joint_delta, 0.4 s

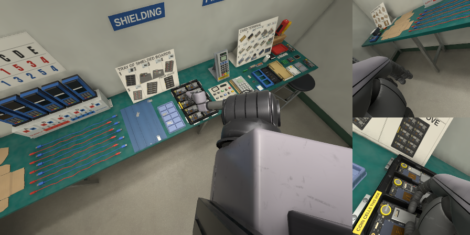R joints -35 39 77 -10 -27 97, 218 -609 5, 8 8 -99, 51 -86 -2, 6, tips 15 31 109, 22 59 110, 5 45 65, -12 42 58, -28 39 52. L joints -43 43 134 9 -52 37, 299 359 194, 0 0 -100, -100 0 0, 96, tips 15 12 123, 26 -105 124, 5 -106 125, -16 -106 122, -40 -102 103. Torso joints 614. Base. Head -76 66. Camera 174 -58 900, 10 -40 -91, -97 -24 0

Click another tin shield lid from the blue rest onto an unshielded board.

R500501500500500500503t500498500i501504500m500499503r500499503l500499502 L501498500501499498500 E500500
